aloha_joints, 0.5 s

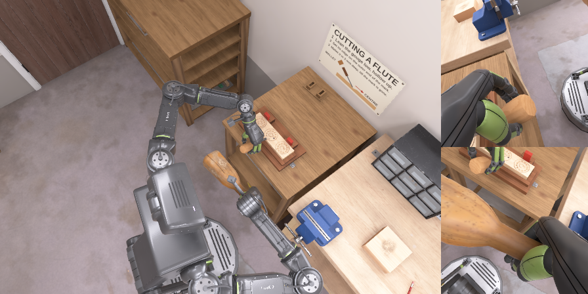R joints 82 21 -78 130 72 -89 95, 286 40 1035, -38 14 -91, 89 31 -32, 0, tips 13 49 119, 21 42 122, 6 35 117, -11 44 118, -27 46 108. L joints 80 67 -88 98 116 -67 -38, 413 266 971, -29 -2 -96, -39 92 10, 31, tips 6 -24 123, 22 -69 125, 5 -71 125, -10 -43 56, -22 -41 51. Torso joints 464. Base. Camera 107 -254 2278, 14 39 -91, 93 -37 -2
[1.399, 1.171, -1.529, 1.717, 2.033, -1.174, -0.659, 0.32, 0.006, -0.024, 0.123, 0.022, -0.069, 0.125, 0.005, -0.071, 0.125, -0.010, -0.043, 0.056, -0.022, -0.041, 0.051, 1.433, 0.364, -1.359, 2.276, 1.252, -1.558, 1.653, 0.00, 0.013, 0.049, 0.119, 0.021, 0.042, 0.122, 0.006, 0.035, 0.117, -0.011, 0.044, 0.118, -0.027, 0.046, 0.108, 0.464, 0.000, 0.000, 0.000]

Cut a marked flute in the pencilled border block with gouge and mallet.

[1.398, 1.182, -1.525, 1.722, 2.034, -1.179, -0.664, 0.16, 0.018, -0.075, 0.098, 0.020, -0.042, 0.115, 0.005, -0.044, 0.112, -0.010, -0.043, 0.055, -0.021, -0.040, 0.052, 1.425, 0.379, -1.349, 2.283, 1.251, -1.541, 1.649, 0.00, 0.023, 0.078, 0.102, 0.016, 0.012, 0.100, 0.005, 0.035, 0.117, -0.011, 0.043, 0.119, -0.026, 0.046, 0.108, 0.464, 0.000, 0.000, 0.000]
